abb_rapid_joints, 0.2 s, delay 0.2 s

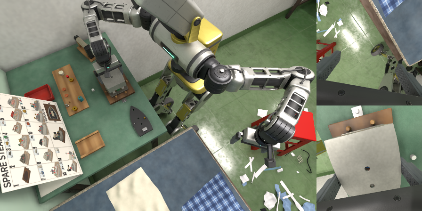R joints 86 54 -81 128 -88 96 -9, 339 -184 90, 0 0 -100, 99 -13 0, 104. L joints 90 144 -72 133 -77 104 -155, 90 479 147, 0 0 -100, 57 -82 0, 110. Torso joints 374. Base. Camera 463 395 863, -25 -35 -90, -79 61 -1
T_ROB_R: MoveAbsJ [85.6,54.3,-80.6,128.1,-88.4,96.3,-8.6], vmax, fine, tool0;
T_ROB_R: g_MoveTo 104.2;
T_ROB_L: MoveAbsJ [90.1,144.5,-71.6,132.7,-77.2,103.6,-155.3], vmax, fine, tool0;
T_ROB_L: g_MoveTo 110.0;
Set_torso [374.5];
Set_base [0.0,0.0,0.0];

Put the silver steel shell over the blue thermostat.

T_ROB_R: MoveAbsJ [85.3,54.3,-80.8,128.2,-88.9,96.0,-8.6], vmax, fine, tool0;
T_ROB_R: g_MoveTo 93.8;
